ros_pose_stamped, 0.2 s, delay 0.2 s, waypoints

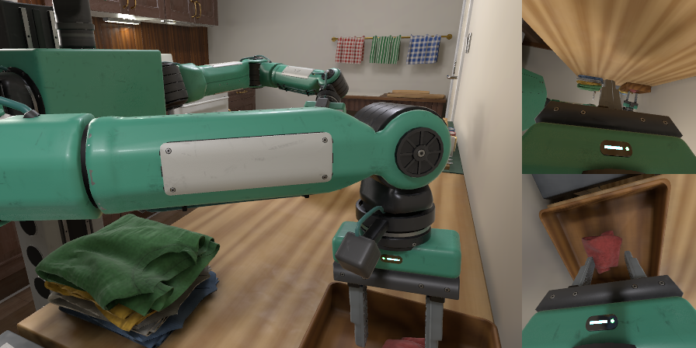R 767 -243 68, 11 0 -99, -99 0 -11, 57. L 500 318 134, 0 -77 -64, 100 1 0, 0. Base. Camera 773 -576 352, -41 85 -32, 90 43 -1
right_pose: {position: {x: 0.7670, y: -0.2431, z: 0.0683}, orientation: {x: -0.705, y: 0.706, z: -0.041, w: 0.038}}
right_gripper: {position: 0.0574}
left_pose: {position: {x: 0.5004, y: 0.3183, z: 0.1341}, orientation: {x: 0.637, y: 0.643, z: -0.301, w: 0.301}}
left_gripper: {position: 0.0000}
base: {forward: 0.0000, left: 0.0000, turn_left: 0.000}

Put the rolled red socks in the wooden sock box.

right_pose: {position: {x: 0.7654, y: -0.2438, z: 0.0833}, orientation: {x: -0.705, y: 0.706, z: -0.042, w: 0.039}}
right_gripper: {position: 0.0634}
left_pose: {position: {x: 0.5005, y: 0.3181, z: 0.1340}, orientation: {x: 0.637, y: 0.643, z: -0.301, w: 0.301}}
left_gripper: {position: 0.0003}
base: {forward: 0.0002, left: 0.0006, turn_left: 0.000}
